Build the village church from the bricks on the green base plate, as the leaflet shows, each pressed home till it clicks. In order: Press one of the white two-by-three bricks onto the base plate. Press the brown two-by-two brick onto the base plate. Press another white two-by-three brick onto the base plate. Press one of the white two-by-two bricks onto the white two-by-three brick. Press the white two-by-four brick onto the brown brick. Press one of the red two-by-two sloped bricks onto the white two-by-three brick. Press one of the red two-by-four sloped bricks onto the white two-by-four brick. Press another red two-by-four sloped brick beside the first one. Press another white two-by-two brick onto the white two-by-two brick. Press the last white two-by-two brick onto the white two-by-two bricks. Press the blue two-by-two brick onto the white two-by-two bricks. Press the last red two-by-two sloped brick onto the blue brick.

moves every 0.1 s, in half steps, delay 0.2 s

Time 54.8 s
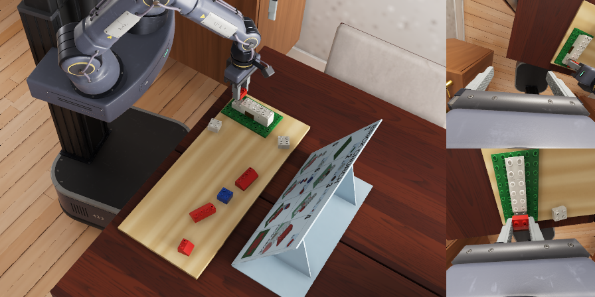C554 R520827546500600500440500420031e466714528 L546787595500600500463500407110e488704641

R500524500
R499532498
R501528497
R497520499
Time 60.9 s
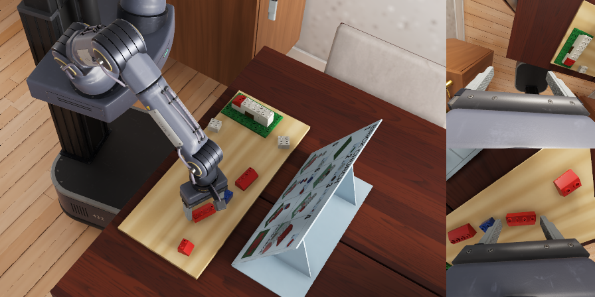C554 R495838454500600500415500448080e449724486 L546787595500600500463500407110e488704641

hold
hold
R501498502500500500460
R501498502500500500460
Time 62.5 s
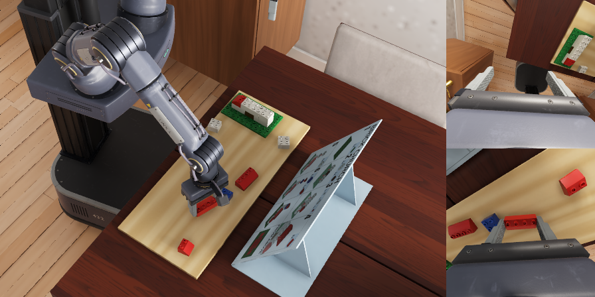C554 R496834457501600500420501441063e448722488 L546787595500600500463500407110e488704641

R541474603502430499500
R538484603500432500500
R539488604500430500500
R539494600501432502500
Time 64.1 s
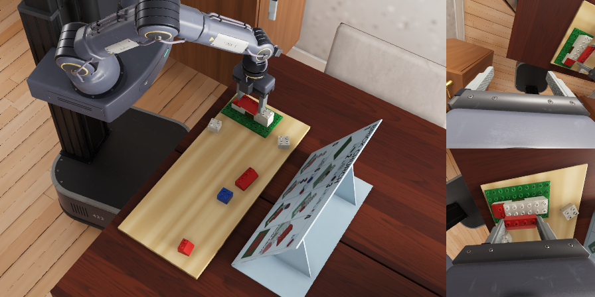C554 R527826536500600500579500439063e468723510 L546787595500600500463500407110e488704641

hold
hold
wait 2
R498498497
hold
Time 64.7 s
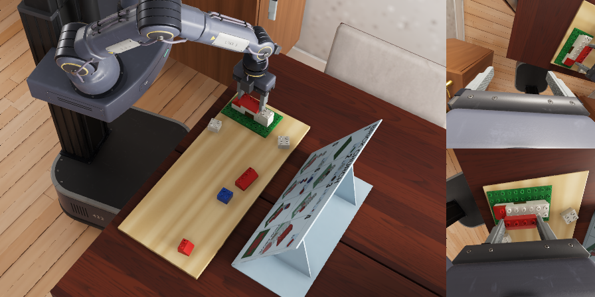C554 R528827537499600500580500441063e469723511 L546787595500600500463500407110e488704641

hold
hold
R497506502
R497514502
R498514501
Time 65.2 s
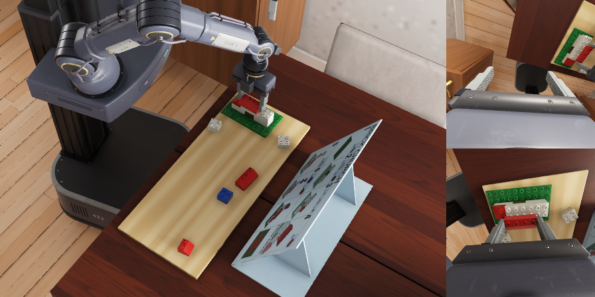C554 R528827536499600500580500440063e469723510 L546787595500600500463500407110e488704641

R500506500
R498502501
R496502500
hold
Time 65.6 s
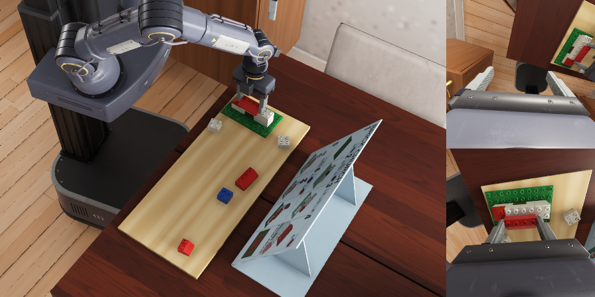C554 R527829536499600500580500440063e470724511 L546787595500600500463500407110e488704641

R496500498
R496502498
R497506499
R497512499
R497518499
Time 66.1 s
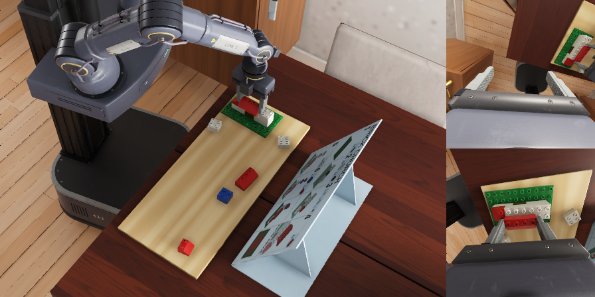C554 R527829536500600500580500441063e470724510 L546787595500600500463500407110e488704641

R497518499
hold
hold
R497506499500500500510
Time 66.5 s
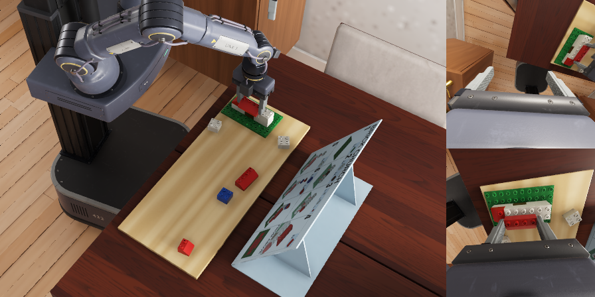C554 R527830536500600500580500441063e470725511 L546787595500600500463500407110e488703641

R497500499500500500514
hold
hold
hold
R498492501
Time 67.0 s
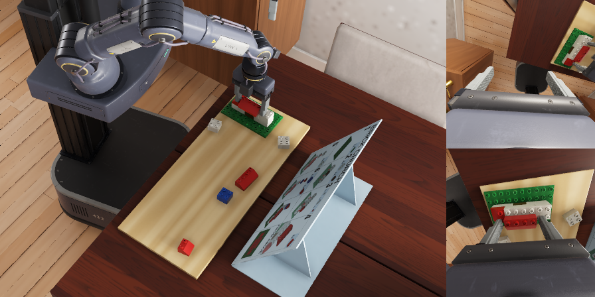C554 R527830536500600500580500441077e470725511 L547787595500600500463500407110e488704641

R498470497500502500500
R498448489500508500503
R497452471500526500500
R494468450500544500500
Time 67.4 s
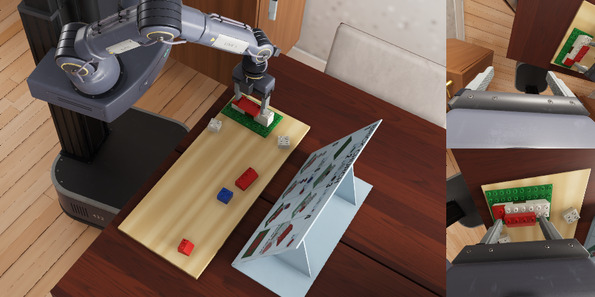C554 R527826536500600500580500440077e469723510 L546787595500600500463500407110e488704641

R492486431500558500500
R491496420500566500500
R492506417500572500500
R492510417500572500500e491506477
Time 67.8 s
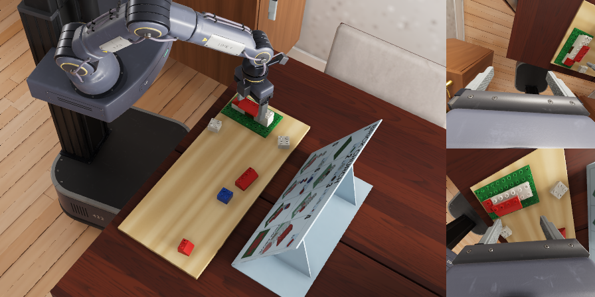C554 R526821524500600500555500416080e463719508 L546787595500600500463500407110e488704641

R492516417500572500500
R491520415499572498500
R492522417497572499500
R493524419498570501500
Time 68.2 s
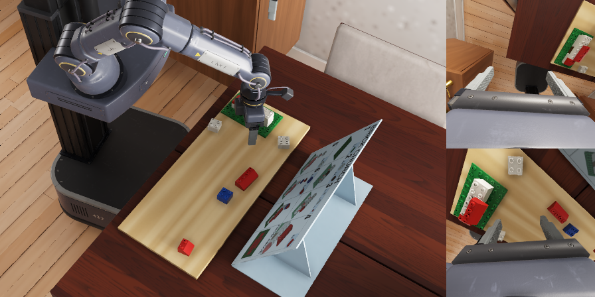C554 R525824506500600501504501400080e461720504 L546787595500600500463500407110e488704641

R492526417500572500500
R490526418500570500500
R492526438500554500500
R496524461499534498500
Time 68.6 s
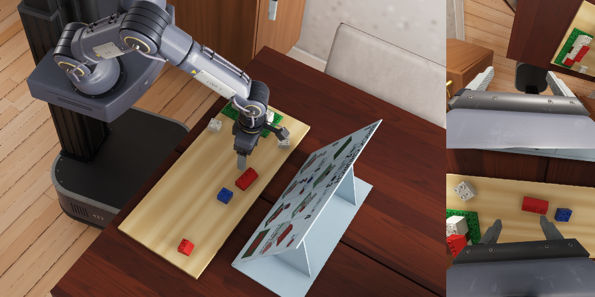C554 R523829489500600500453500412080e462723500 L546787595500600500463500407110e487704641

R499514482499516498500
R497504495
hold
R498498501
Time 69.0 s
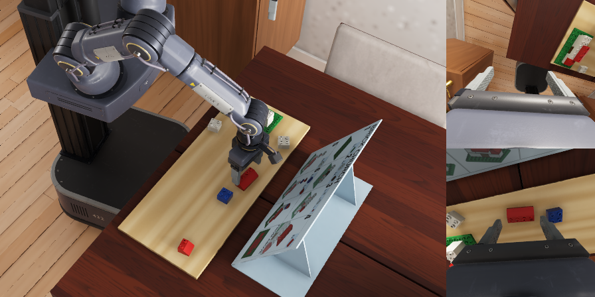C554 R523833481500600500435500424080e463726498 L546787595500600500463500407110e487704641

R500500500
R499512503
R498526501
R498532501
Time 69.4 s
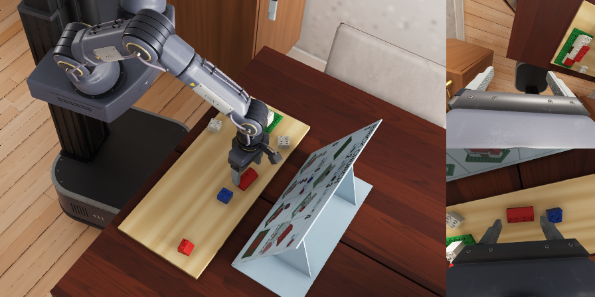C554 R523834481500600500435500424080e463726498 L546787595500600500463500407110e487704641

R498530501500500500492
R498520501
R498512501
hold
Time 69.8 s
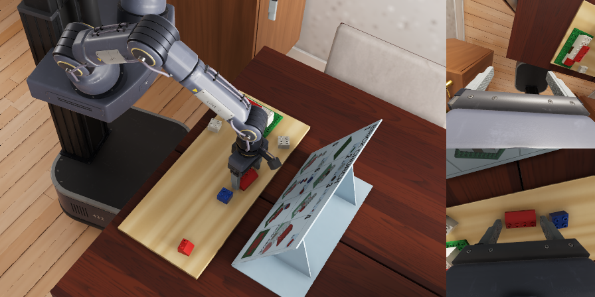C554 R523840481500600500435500424080e466729497 L546787595500600500463500407110e488704641

hold
R498498501500500500460
R498498501500500500460
R498498501500500500490
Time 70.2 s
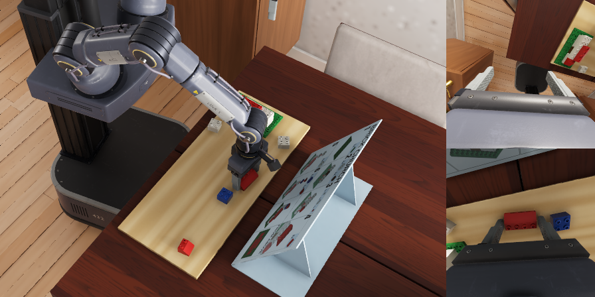C554 R523841481500600500435500424065e466730497 L546787595500600500463500407110e487704641

R498498501500500500490
R498498501500500500490
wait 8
R502466515500490500500
R504434530500476500500
R507426556499458498500
R508440574500442500500
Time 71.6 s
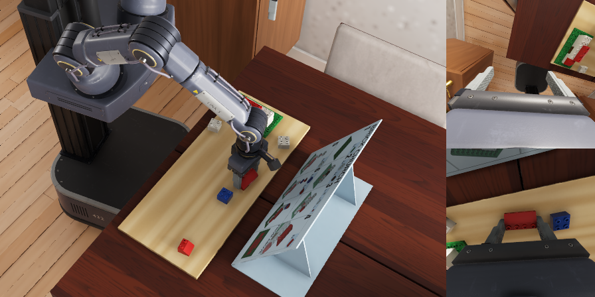C554 R523839482500600500437500423063e466729497 L546787595500600500463500407110e487704641

R509454585500434500500
R511464584500434500500
R510472586500434500500
R510476586501434502500
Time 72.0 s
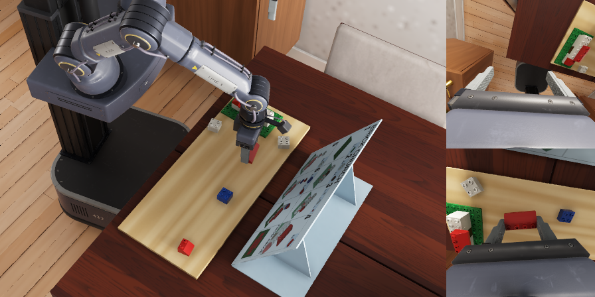C554 R525826496500600500470500405063e461721502 L546787595500600500463500407110e488704641

R510484586501434502500
R509490585500434500500
R509494585500434500500
R509498585500434500500
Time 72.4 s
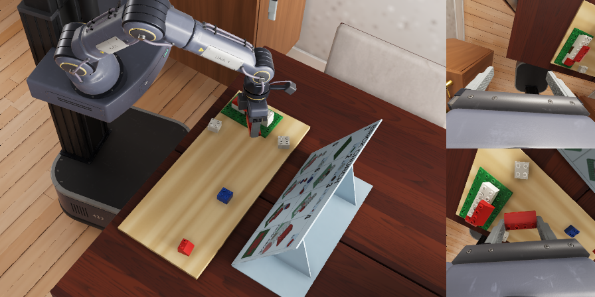C554 R527821514499600500518500402063e462719507 L546787595500600500463500407110e488704641

R511502584500434500500
R509504580502438499500
R506504563502452499500
R504504539500470500500
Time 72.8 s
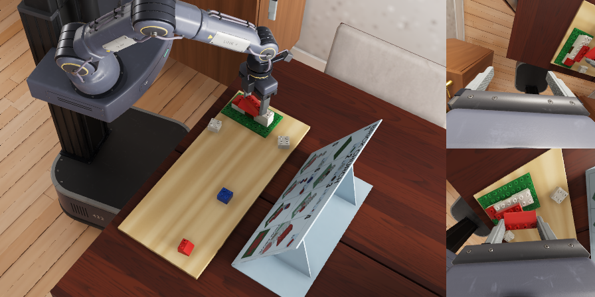C554 R530821534499600499567500426063e468722512 L546787595500600500463500407110e488704641

R502502520500484500500
hold
hold
hold
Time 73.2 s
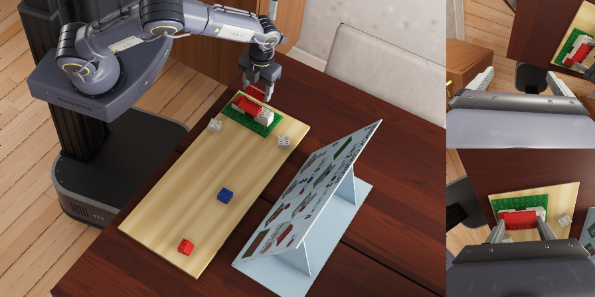C554 R531822542499600499580500440063e470723514 L546787595500600500463500407110e488704641

hold
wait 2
R496498498
hold
hold
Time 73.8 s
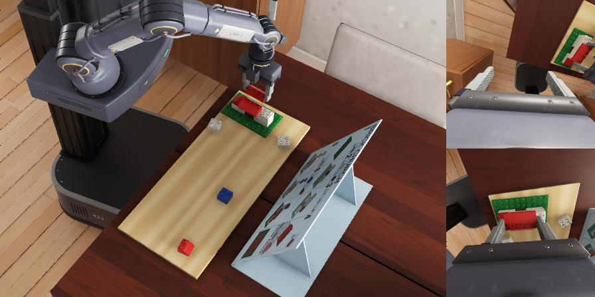C554 R531822542500600500580500441063e470723514 L546787595500600500463500407110e488704641

hold
R498512501e508510493
R498524501
R497530499
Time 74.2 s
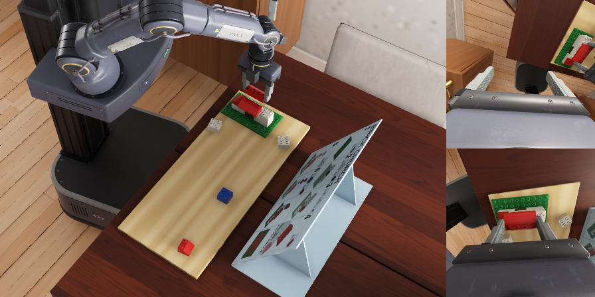C554 R531822541500600500580500440063e470723514 L546787595500600500463500407110e488704641

R497526499
R497520499
R498510501
R497504499
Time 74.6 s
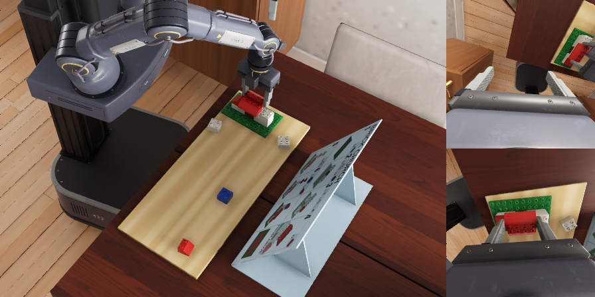C554 R531828541499600500580500441063e472725513 L546787595500600500463500407110e488703641

hold
hold
R498500497
R499502498
R497506499
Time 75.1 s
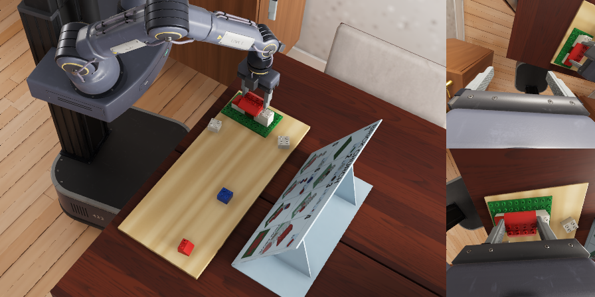C554 R531829541500600500580500441063e473726513 L546787595500600500463500407110e488703641

R497512499
R497518499
R497518499
hold
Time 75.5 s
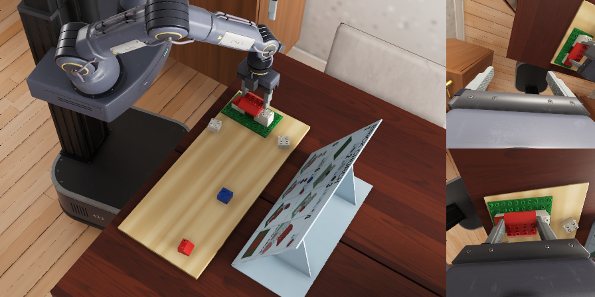C554 R531830541500600500580500441063e473726513 L546787595500600500463500407110e488703641

hold
R497506499500500500510
R497502499500500500514
R497500499
hold
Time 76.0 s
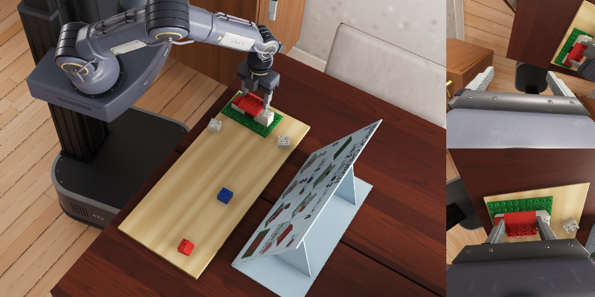C554 R531830541500600500580500441063e473727513 L546787595500600500463500407110e488703641

hold
R498492501
R498470501
R500448500500502500471
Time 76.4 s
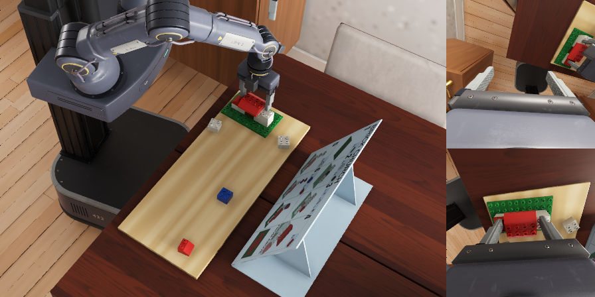C554 R531830541500600500580500441077e473727513 L546787595500600500463500407110e488703641

R506448490500510500500
R511462480500518500500
R519478468500528500500
R525486463500534500500
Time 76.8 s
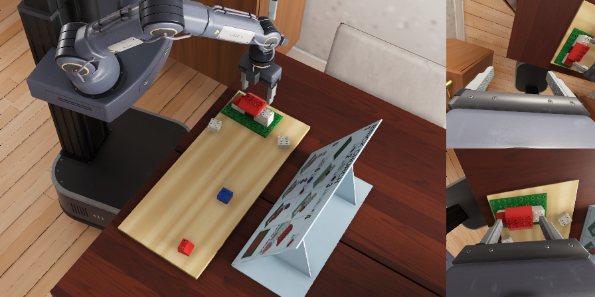C554 R532821540500600500578500437072e470723513 L546787595500600500463500407110e488703641

R524494461500538500500
R525500463499538498500
R525506460499538498500
R524508461500536500500
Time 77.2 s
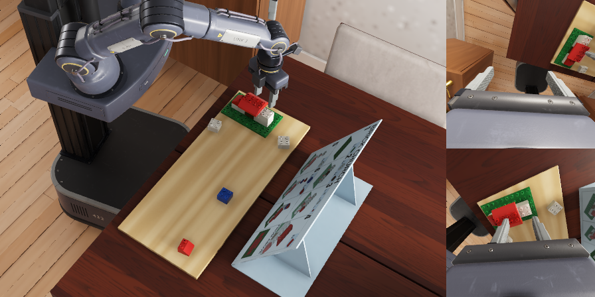C554 R537819532499600500559500419048e470724512 L546787595500600500463500407110e488703641

R525512460500538500500
R526514462500538500500
R525518460499538498500
R524522461499538498500
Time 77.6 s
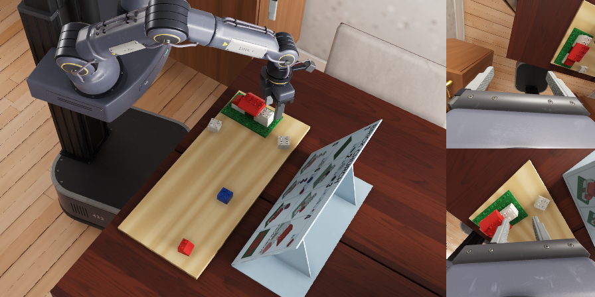C554 R543821524499600500535500406048e473727512 L546787595500600500463500407110e488703641

R524526461500538500500
R524530461500536500500
R519540468500528500500
R511542482499518498500
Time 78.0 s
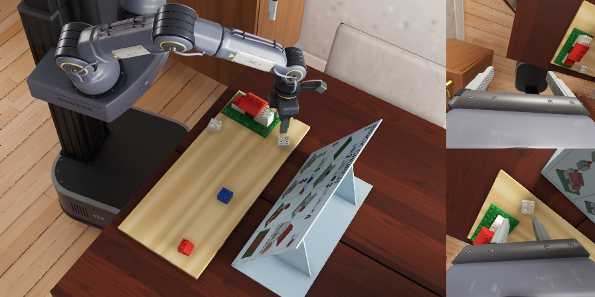C554 R548826516499600500508500400048e477733511 L546787595500600500463500407110e487703641

R505528493499510498500
hold
hold
hold
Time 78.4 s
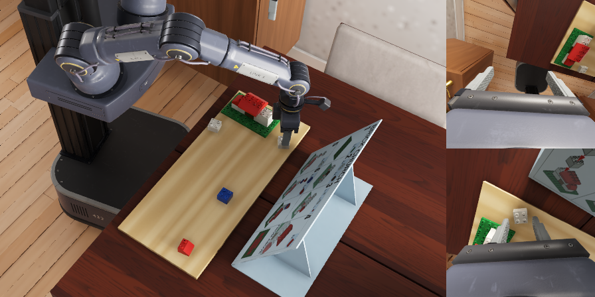C554 R551833512500600500496500400048e481739511 L546787595500600500463500407110e487703641

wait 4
R498512501
R497528502
R496536500
R497532499500500500492
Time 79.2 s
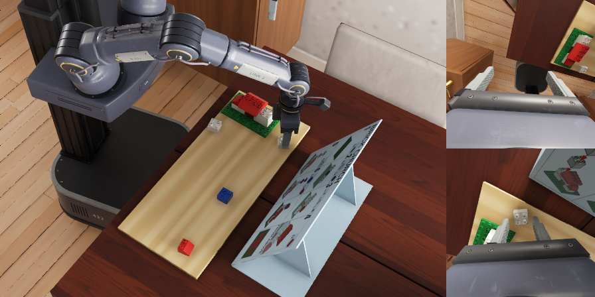C554 R551835512500600500496500400048e481739511 L546787595500600500463500407110e488703641

R498524501
R500514500
hold
R497500499
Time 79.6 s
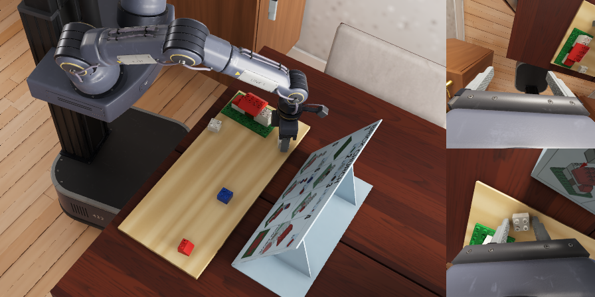C554 R551842512499600500496500400048e483743511 L546787595500600500463500407110e488703641

R498498501502500499460
hold
hold
hold
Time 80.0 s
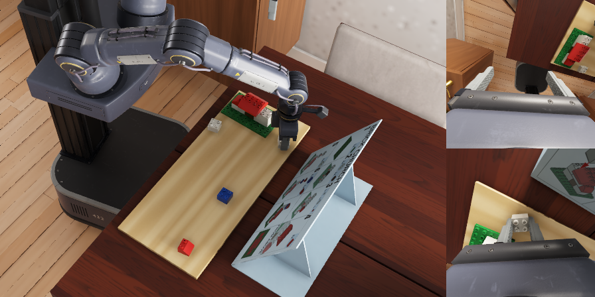C554 R551842512500600500496500400031e483743511 L546787595500600500463500407110e487703641

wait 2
R494466506500504500500
R489434513500512500500
R483424526500522500500
R478434534498530501500
R475448537500532500500
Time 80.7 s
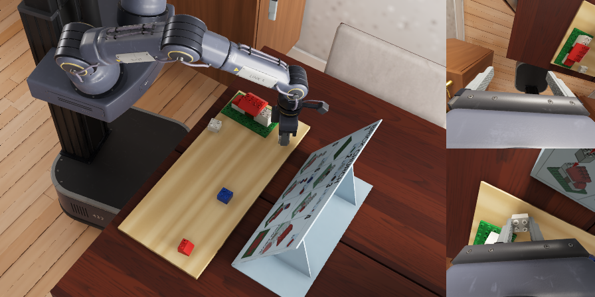C554 R550835514500600500492500400031e481739511 L546787595500600500463500407110e487703641

R474460538500534500500
R474476538500534500500
R476484539500534500500
R476490539500534500500
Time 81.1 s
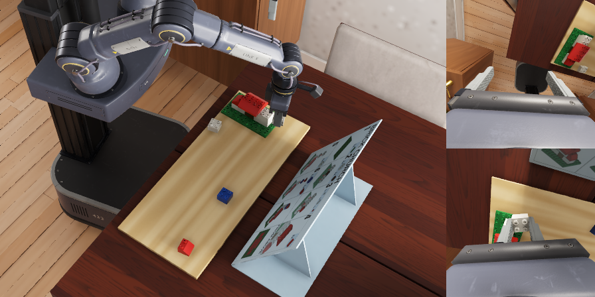C554 R545823522500600500467500406031e475727517 L546787595500600500463500407110e488703641

R475494537501532502500e490484515
R479500528501524502500
R487502517500516500500
R493502508
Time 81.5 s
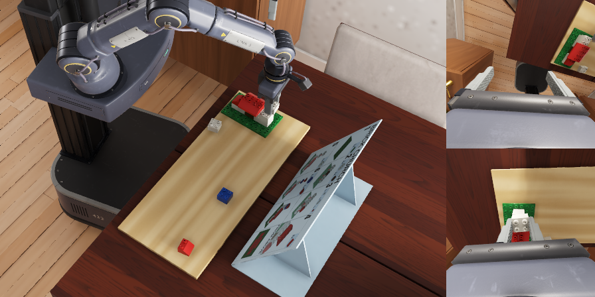C554 R540822530500600500445500416031e473723521 L546787595500600500463500407110e488703641

hold
hold
hold
R497510499500502500500
R497522499
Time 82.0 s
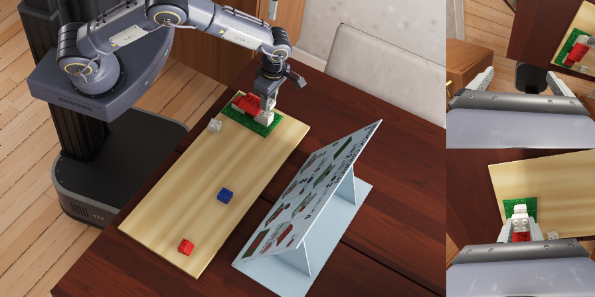C554 R539823532500600500441500419031e473723522 L546787595500600500463500407110e488703641

R498530501
R498530501
R497522499
R497510499
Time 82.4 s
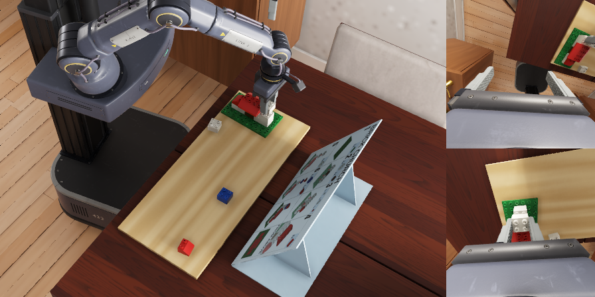C554 R539827532500600500441500419031e474724522 L546787595500600500463500407110e488703641

hold
R497500502
hold
R496500500
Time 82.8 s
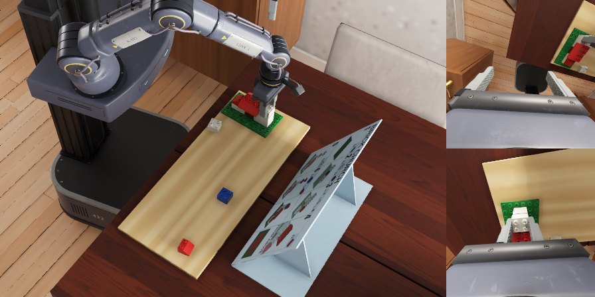C554 R539830532500600500441500419031e476726522 L546787595500600500463500407110e488703641

R497502499
R497504499
R497510499
R497518499
hold
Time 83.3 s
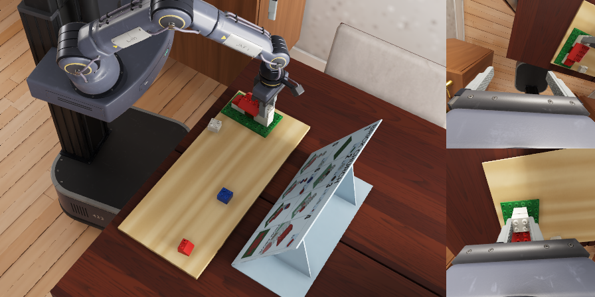C554 R539830532500600500441500419031e476726522 L546787595500600500463500407110e488703641

R497512499
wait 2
R497506499500500500510
R497500499500500500514
hold
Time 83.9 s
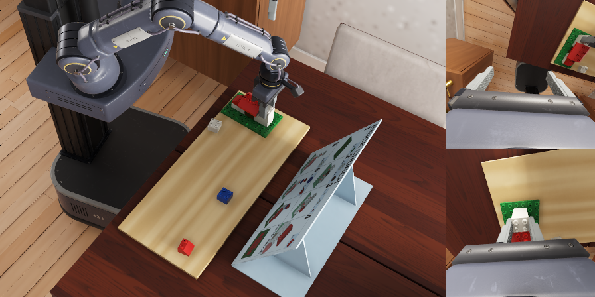C554 R539831532500600500441500419031e476726522 L546787595500600500463500407110e488703641

R498498501
hold
R497492499
R495468499
